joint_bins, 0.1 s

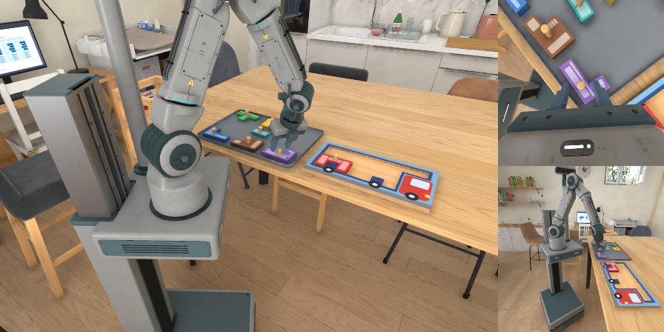R joints -41 21 -12 131 51 38 -128, 338 268 56, -18 37 -91, 91 41 -1, 45. Torso joints 585. Base. Camera 272 -596 555, -4 83 -56, 100 3 -2

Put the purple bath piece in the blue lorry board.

129 131 130 128 132 125 125 96 128 128 128 128
